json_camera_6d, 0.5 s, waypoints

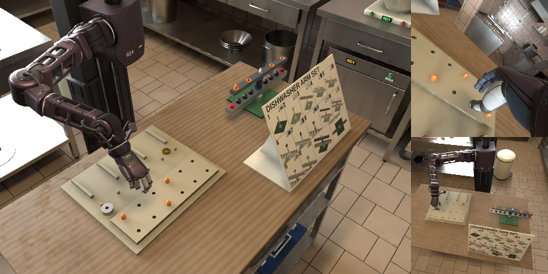R -188 140 1064, 2 75 66, 73 44 -53, 25, tips 13 21 105, 20 58 105, 5 58 105, -8 34 55, -18 33 50. Base. Camera 913, 1 -73 -68
{"arm": {"position": [-0.188, 0.140, 1.064], "rotation": [0.688, -0.492, 0.534, 0.725, 0.441, -0.528], "gripper": 0.025, "thumb": [0.013, 0.021, 0.105], "index": [0.020, 0.058, 0.105], "middle": [0.005, 0.058, 0.105], "ring": [-0.008, 0.034, 0.055], "little": [-0.018, 0.033, 0.050]}, "base": [0.000, 0.000, 0.000]}

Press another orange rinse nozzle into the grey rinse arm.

{"arm": {"position": [-0.238, 0.210, 1.034], "rotation": [0.687, -0.487, 0.540, 0.727, 0.441, -0.527], "gripper": 0.024, "thumb": [0.013, 0.021, 0.105], "index": [0.020, 0.058, 0.105], "middle": [0.005, 0.058, 0.105], "ring": [-0.008, 0.034, 0.055], "little": [-0.017, 0.033, 0.050]}, "base": [0.000, 0.000, 0.000]}
